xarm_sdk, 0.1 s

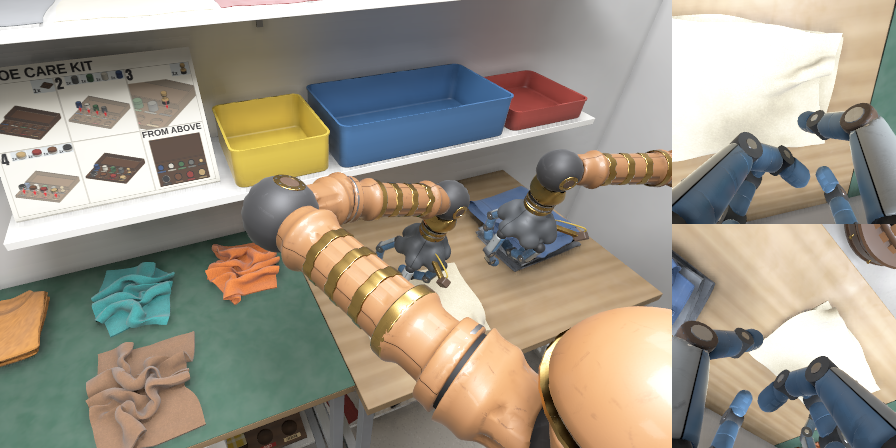R 589 -149 195, 18 0 -98, 1 100 0, 54, tips 0 -45 179, -21 0 142, 0 29 179, -72 0 179. L 664 75 123, 18 14 -97, -62 78 -1, 50, tips 0 35 179, -21 0 142, 0 -35 179, -72 0 179. Base. Camera 25 507 920, 72 -27 -64, -35 -94 1
right.set_servo_cartesian([588.8, -148.7, 195.2, 179.8, 10.4, 179.6])
right.set_gripper_position(237)
right.move_thumb(0.0, -44.8, 178.7)
right.move_index(-20.8, 0.0, 141.6)
right.move_middle(0.2, 29.2, 178.9)
right.move_ring(-71.9, 0.0, 178.9)
left.set_servo_cartesian([663.6, 74.8, 122.8, -179.6, 13.2, -141.6])
left.set_gripper_position(216)
left.move_thumb(0.0, 34.6, 178.8)
left.move_index(-20.6, 0.0, 142.0)
left.move_middle(-0.3, -34.7, 178.8)
left.move_ring(-72.0, 0.1, 178.7)
base.move(0.0, 0.0, 0.0)

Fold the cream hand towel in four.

right.set_servo_cartesian([588.7, -148.7, 195.2, 179.9, 10.3, 179.6])
right.set_gripper_position(236)
right.move_thumb(0.0, -44.8, 179.0)
right.move_index(-20.3, 0.0, 142.3)
right.move_middle(0.1, 28.7, 178.5)
right.move_ring(-71.8, 0.0, 178.6)
left.set_servo_cartesian([658.1, 82.6, 119.3, -179.7, 12.9, -134.1])
left.move_index(-20.6, 0.0, 142.1)
left.move_middle(-0.3, -34.8, 178.8)
left.move_ring(-71.5, 0.1, 178.8)
